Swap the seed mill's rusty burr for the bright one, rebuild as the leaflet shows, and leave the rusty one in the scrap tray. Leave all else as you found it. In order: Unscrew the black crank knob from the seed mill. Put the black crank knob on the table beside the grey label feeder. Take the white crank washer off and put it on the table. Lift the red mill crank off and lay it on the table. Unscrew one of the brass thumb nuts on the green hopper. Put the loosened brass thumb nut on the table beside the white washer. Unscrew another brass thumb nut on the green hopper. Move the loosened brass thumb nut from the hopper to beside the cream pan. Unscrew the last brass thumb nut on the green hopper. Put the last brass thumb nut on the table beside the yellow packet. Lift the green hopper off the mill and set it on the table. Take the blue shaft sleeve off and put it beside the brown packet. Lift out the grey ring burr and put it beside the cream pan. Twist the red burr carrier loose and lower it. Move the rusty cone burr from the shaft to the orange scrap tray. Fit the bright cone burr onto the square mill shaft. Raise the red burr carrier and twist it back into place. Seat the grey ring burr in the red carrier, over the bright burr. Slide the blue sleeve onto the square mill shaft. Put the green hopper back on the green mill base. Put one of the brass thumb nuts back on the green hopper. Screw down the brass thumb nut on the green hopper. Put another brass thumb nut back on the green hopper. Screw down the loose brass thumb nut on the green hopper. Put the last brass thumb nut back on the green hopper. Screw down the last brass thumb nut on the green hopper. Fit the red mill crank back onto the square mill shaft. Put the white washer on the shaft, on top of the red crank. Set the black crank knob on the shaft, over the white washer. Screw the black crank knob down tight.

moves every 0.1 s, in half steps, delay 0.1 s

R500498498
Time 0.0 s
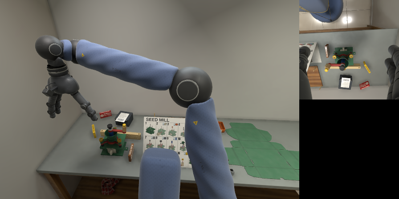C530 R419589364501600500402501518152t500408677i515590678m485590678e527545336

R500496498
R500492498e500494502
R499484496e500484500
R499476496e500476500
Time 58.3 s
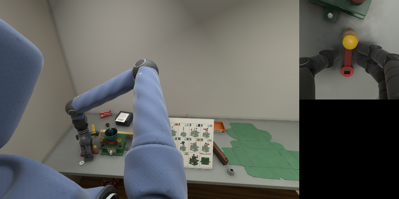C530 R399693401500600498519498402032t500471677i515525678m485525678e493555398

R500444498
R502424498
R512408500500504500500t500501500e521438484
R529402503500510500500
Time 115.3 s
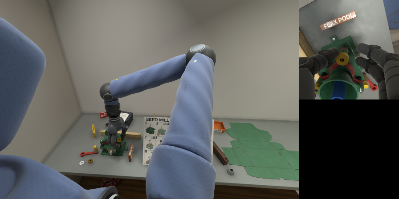C530 R447668400500600500449500414036t500466678i515525678m485525678e544538387

R473498532t500510497
R514496540t500507498
R541496521
R549498491t500500501
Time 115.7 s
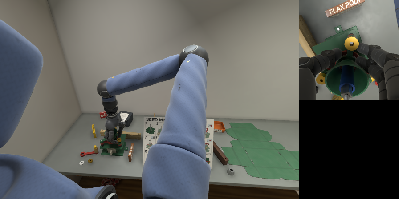C530 R447668406500600500450500413030t500475676i515530679m485526678e545539387

R549498477t500499501e545496481
R533498471t500498501i500493498e534492484
R510500455t500499500i500497499
R485498450i500499500m500492498
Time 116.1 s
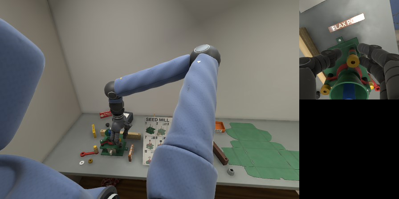C530 R454668399500600500450500413029t500474677i515525678m485527679e552538384

R465498478m500497499
R456498512m500499500
R444498527m500501500
R443498523t500506499
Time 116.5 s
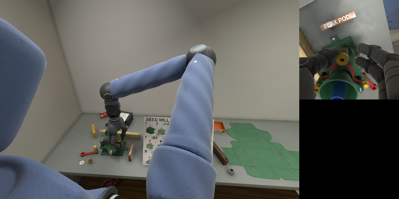C530 R448668400500600500449500414036t500466678i515525678m485524678e544539387

R488494512t500510498e498498500
R538490505t500509498e539490482
R541490500t500503499e542498484
Rt500503499
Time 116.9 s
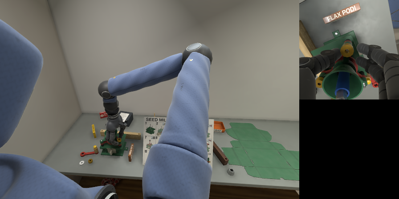C530 R450667402500600500450500413027t500475676i515525678m485525678e547538385

hold
R494500501t500501500
Rt500499500
Rt500499500
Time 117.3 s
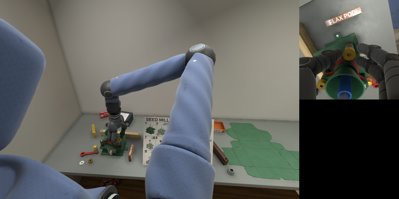C530 R450667402500600500450500413027t500475676i515525678m485525678e547538385

Rt500504500i500495500m500495500
hold
Ri500495500
Rt500498500i500495500m500495500
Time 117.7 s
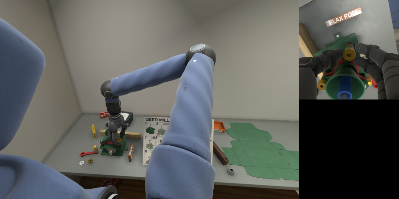C530 R450667402500600500450500413021t500477677i515520678m485521678e547538385

Ri500495500m500495500
Ri500495500m500495500
Ri500494500m500495500
Ri500500499m500495500
Rt500503499i500498499m500498499
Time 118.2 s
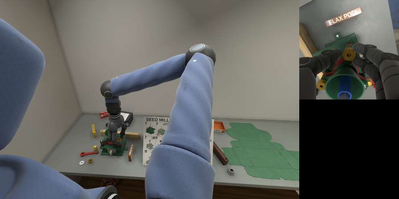C530 R450667402500600500450500413018t500475677i515516678m485516679e547538385

Rt500507498i500495498m500496498
Rt500511497i500491497m500493497
Rt500507498i500493498m500494498
R498496498500494500500t500507498i500493498m500493498
R498496498500482500500
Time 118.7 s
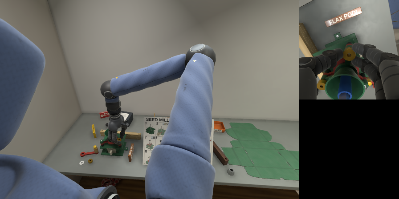C530 R450667402500600500451500413015t500477676i515515678m485516678e547538385

R498496498500478500500
R498494498502480500500
R498492498502482500500
R498492498500488498500i500493497m500494497
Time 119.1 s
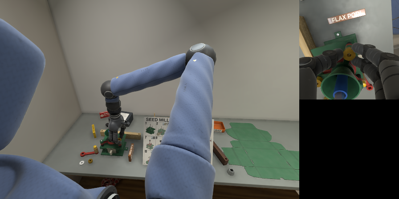C530 R450667402500600500465500406014t500478676i515514678m485515678e547537385

R498490498500492498500t500508497i500492497m500493497
R498486498500496500500t500509497m500492497
R498482498t500506498i500495498m500495498
R498478498
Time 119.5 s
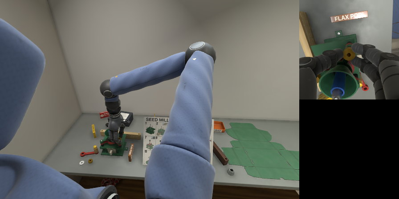C530 R450665402500600500469500405014t500478676i515514678m485514678e547535384

R498476498
R498476498e503484493
R498482498
R498490498
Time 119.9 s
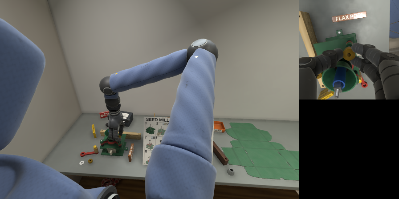C530 R450660402500600500469500405014t500478676i515514678m485514678e547532383

hold
hold
hold
R495498485500504500500
R492500471500510500500
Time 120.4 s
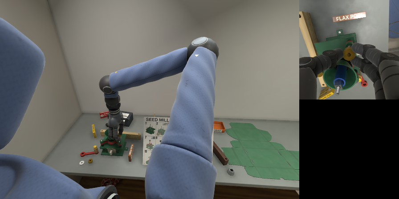C530 R450660402500600500469500405014t500478676i515514678m485514678e548532383

R491508453500516500500
R489522441500524500500
R487550439500530500500t500507497i500494497e489538518
R488576445500534500500t500508497i500493497m500494498e484556525
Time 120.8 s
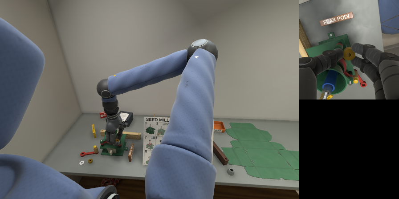C530 R448664391500600500455500411014t500478676i515514678m485514678e546536385

R490590457500534500500t500510497i500492497m500493498e485574529
R494590469500530500500t500510497m500493497e487576527
R496576478500524500500
R495560485500518502500m500492497
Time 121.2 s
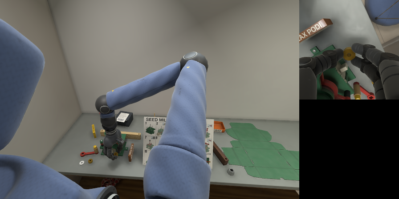C530 R447683383501600500435500424013t500478676i515514678m485514678e542551391

R496544489500512502500
R497530494500506500500
R497522496t500508497i500493497m500494498
R498516498t500506498i500494498m500495498
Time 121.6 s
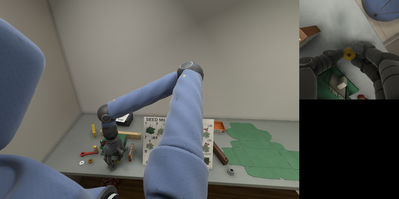C530 R446693381500600500429500430013t500478676i515514678m485514678e541559393

R500510498
R499506496
hold
Rt500507498
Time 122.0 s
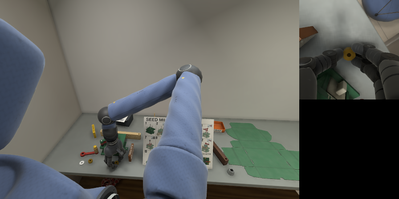C530 R447695381500600500429500430014t500478676i515514678m485514678e541560393

Rt500508497i500493497m500494498
Rt500509497i500492497m500493498
R498502498t500508497i500494498m500495498
Rt500502499i500498499m500498499
Rt500499500i500501500m500501500
Rt500498500i500503500m500503500
Rt500497500i500504500m500504500
Rt500495500i500505500m500505500
Rt500490501i500514501m500513501
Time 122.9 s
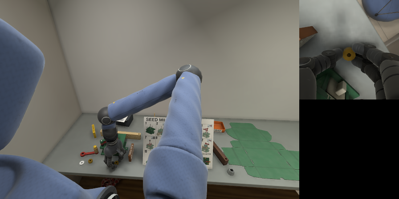C530 R446695381500600500429500430017t500476675i515516677m485516677e541561393

R500500498t500489501i500516501m500515501
Rt500489501i500516501m500515501
Ri500512501m500511501
Rt500501500i500501500m500501500
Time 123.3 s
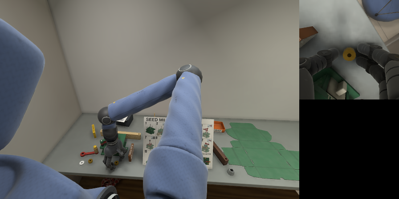C530 R447695381500600500429500430041t500465676i515529677m485529677e541561393

Rt500517496i500488498m500487498
Rt500531489i500476493m500476493
Rt500539482i500468488m500468488
Rt500492504i500507503m500508503
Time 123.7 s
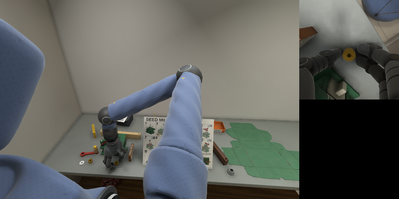C530 R447696381500600500429500430013t500482672i515518674m485518675e541561393

R498492498t500486507i500512505m500512504
R498484498500502500500t500484507i500514505m500514504
R498474498t500491503i500508502m500508502e505480495
R498462500500502500500t500499500i500501500m500501500e502468491
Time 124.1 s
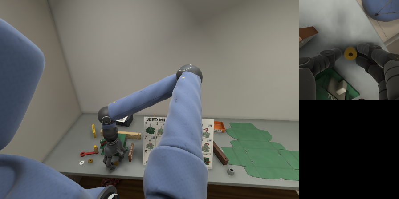C530 R447694381500600500428500430037t500469678i515529679m485529679e542558393

R495442505502510500500t500503499i500498499
R496428509500518500500m500498499
R493420516500526500500t500502499
R492422522500532498500e507448484
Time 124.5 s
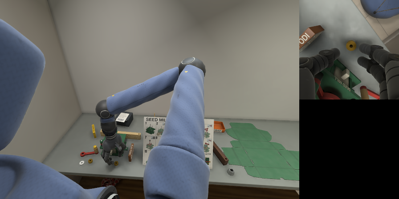C530 R446680383500600500422500438035t500470677i515528678m485528678e544548390

R493424526498534498500e507452484
R491426526498536500500e511460484
R493428528500536500500e511464484
R491430530500534500500e498442478
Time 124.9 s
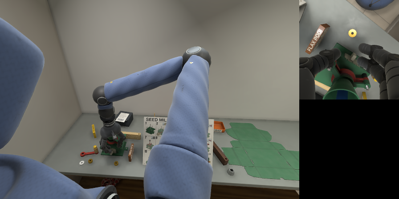C530 R445664389500600500408500461034t500471677i515528678m485528678e545537386

R490430532500534500500e487422472
R488432535500534498500e490438478
R487436539500536500500e495464485
R488442545500536500500e496480491
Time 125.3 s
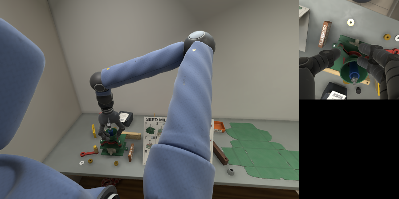C530 R443649397501600500401501487034t500471677i515528678m485528678e542523381

R488456555500534500500e490492500
R485472562500534500500e475480499
R484490566500536500500e463472497
R482504566502536500500e465496509
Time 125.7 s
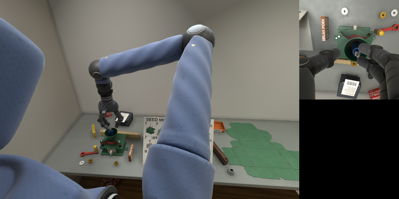C530 R441641410500600499401501514034t500471677i515528678m485528678e537518380

R483520562502534500500e473526521
R486538558502534500500e477542527
R489550549502532500500e481550528
R491558536502526500500e483552528
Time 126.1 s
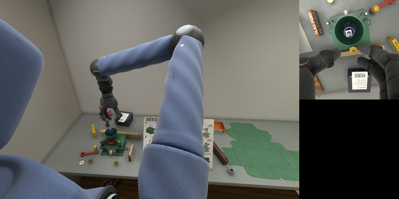C530 R438647424501600499409501541034t500471677i515528678m485528678e531526385

R492554522502518500500e490544522
R496542509
R496528501502502500500
R498516498
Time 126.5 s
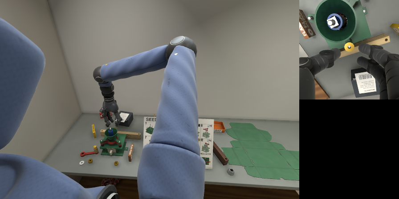C530 R437658429501600499414502551034t500471677i515528678m485528678e529533389

R498506498
R498502498
hold
hold
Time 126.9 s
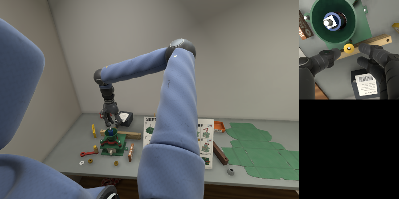C530 R437660429501600499414501551034t500471677i515528678m485528678e529534389

R497510496t500502500i500497500m500497500
R499522496t500506498i500495499m500495499
R500532498t500502500i500497500m500497500
R500534498500502500500t500508498i500494498m500494499
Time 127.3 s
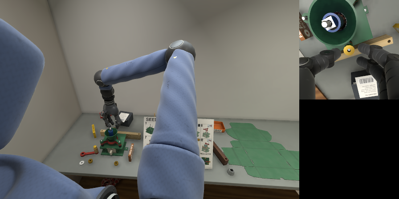C530 R437663429501600499414501551028t500474676i515525678m485525678e529537391

R498528498t500499501i500501500m500500501
R498518498
R498508498t500496501
Ri500501501
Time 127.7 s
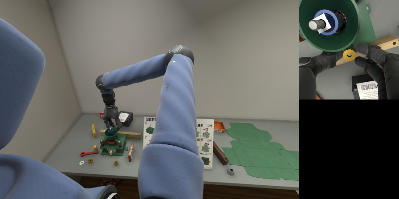C530 R437669429501600499414501552027t500475676i515524678m485524678e529541392

hold
hold
Rt500505500i500495500m500494500
Ri500494500
hold
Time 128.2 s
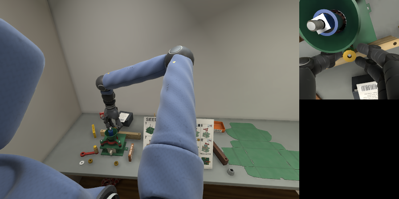C530 R437669429501600499414501552022t500477676i515522678m485521679e529541392

Rt500505500i500494500m500494500
Rt500499500i500494500m500494500
Rt500499500i500494500m500494500
Ri500498499m500499499
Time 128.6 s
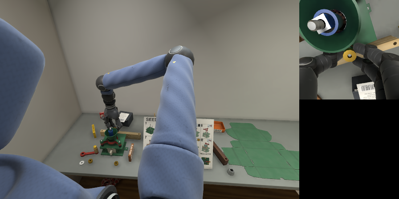C530 R437669429501600499414501552017t500477677i515516679m485516679e529540392

Rt500517494i500490496m500488495
Rt500532485i500480490m500478489
Rt500541477i500471485m500469484
R498496498500482500500t500536479i500473486m500471485e496492499
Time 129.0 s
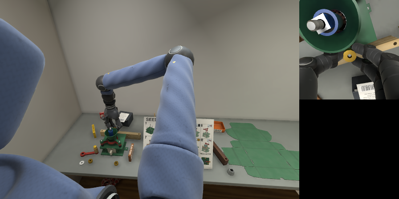C530 R437670428501600499414501552011t500481676i515514677m485515678e529541392

R496496499500448500500t500531484i500477489m500475488
R496496499500426500500t500526487i500480491m500478490e487474494
R496494499500422500500t500530485i500478490m500475489
R496494499500440500500t500534482i500475488m500472487
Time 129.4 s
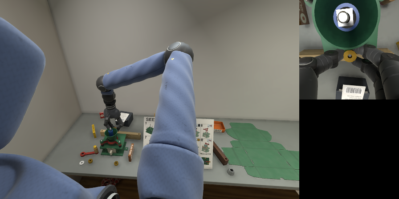C530 R437670429501600499400501505011t500481676i515514677m485515678e527535390

R496496499500472500500t500537479i500472486m500469485
Rm500470484
hold
hold
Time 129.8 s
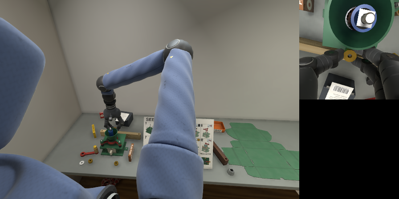C530 R437669429500600499400500494010t500481676i515513677m485514678e526534390

Rt500520491i500486494m500484493
Rt500499500i500500501m500499500
Rt500499500i500502500m500501500
Rt500498500i500503500m500503500
Rt500498499i500504499m500504499
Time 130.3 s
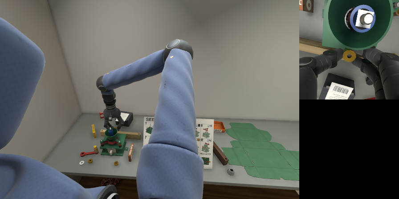C530 R437669429500600499400500493015t500477677i515515677m485516678e526534390

Rt500495500i500509500m500509500
Rt500494500i500510501m500509500
Rt500496500i500508501m500506500
Rt500501500i500503501
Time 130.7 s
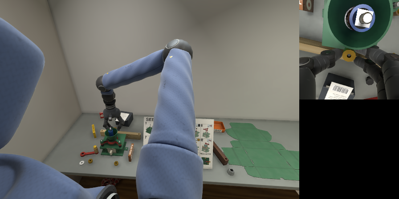C530 R437669429500600499400500493029t500472676i515523677m485524678e526534390

Rt500502500
R498498498500512500500
R498498498500534500500e503512504
R495498485500536500500
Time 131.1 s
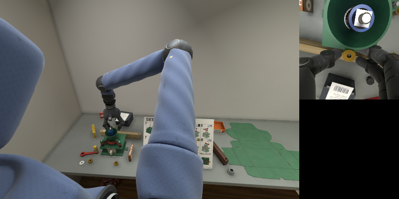C530 R437669429500600499400500501029t500473676i515525678m485525678e527535390

R491498463500518500500
R482498461
R470496481
R474496511
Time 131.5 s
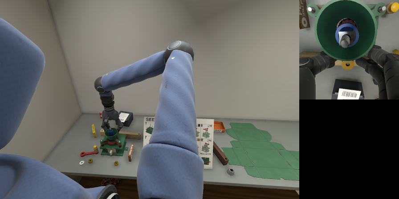C530 R434669423500600499401500514029t500473676i515525678m485525678e526536391

R493498536
R505498550t500502500e487506505
R503498558t500506499e482502503
R508500543t500510498
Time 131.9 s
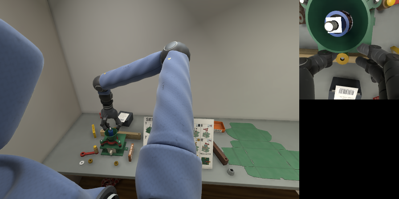C530 R434669431501600499401501514036t500466678i515525678m485525678e523536392

R532498510t500510498
R541494480t500505499
R525494461t500499500
R503498451
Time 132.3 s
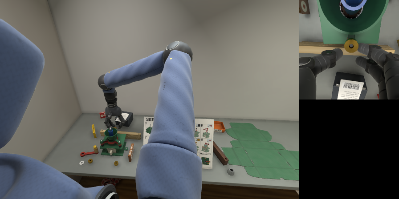C530 R440669432500600499401500514028t500476676i515530679m485525678e530536390

R490500445i500493498e502498500
R471500457m500497500
R452500483i500499499m500493499
R456500512
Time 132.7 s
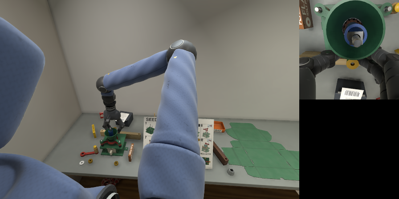C530 R436669422500600500401500514029t500474676i515524678m485527678e527535391

R485498537i500501500
R503498548m500499500e488502502
R503496558m500501500
R510496543t500510498
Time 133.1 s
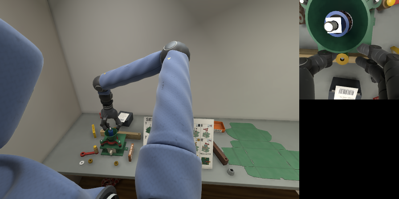C530 R434669430500600499401501514036t500466678i515525678m485524678e523536391

R534498510t500510498m500501500
R541498480t500505499
R523496461t500499500
R503496451
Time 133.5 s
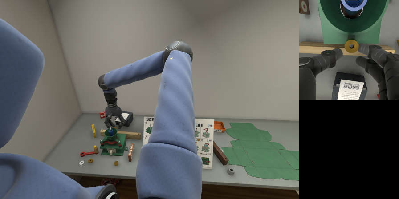C530 R440669432500600499401500514029t500476676i515530679m485525678e530536390

R490498447i500493499e502496498
R472500458m500496499
R452500481i500498500
R455500510
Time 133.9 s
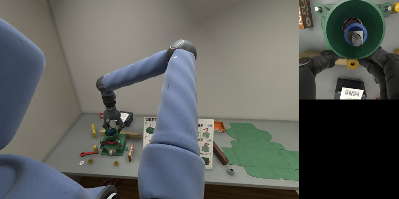C530 R436669423500600500401500514029t500474676i515524678m485527678e527535390

R483498538i500501500
R503496550
R505496560t500506499e485504505
R510498543t500510498
